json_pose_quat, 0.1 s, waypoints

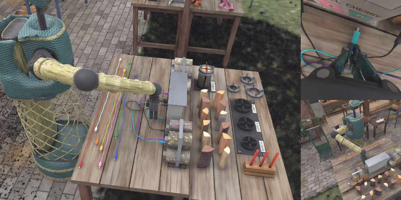R 767 -317 56, 2 0 -100, -9 -100 0, 5. Base. Camera 710 -1628 1405, 2 74 -68, 100 2 5
{"arm": {"position": [0.767, -0.317, 0.056], "rotation": [0.001, -0.999, 0.046, -0.010], "gripper": 0.005}, "base": [0.000, 0.000, 0.000]}

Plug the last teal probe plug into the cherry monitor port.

{"arm": {"position": [0.773, -0.315, 0.056], "rotation": [0.001, -0.999, 0.044, -0.012], "gripper": 0.000}}
